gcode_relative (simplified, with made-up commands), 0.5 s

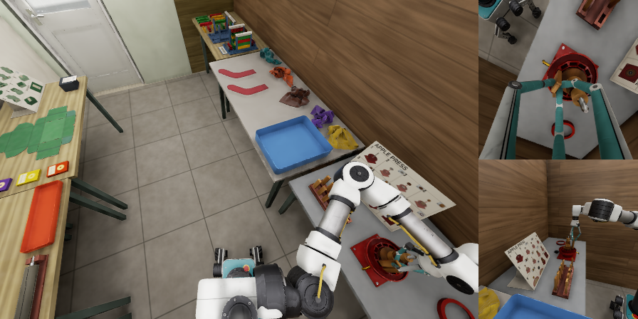R 99 -676 196, 0 0 -100, 34 -94 0, 5, tips 0 -13 199, 4 6 197, -4 6 197. Base. Camera 116 -13 1047, 52 -1 -85, -3 -100 -1

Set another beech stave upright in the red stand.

G91 G1 X0.0 Y0.1 Z-3.5 A0.0 B0.0 C0.0 S6.0
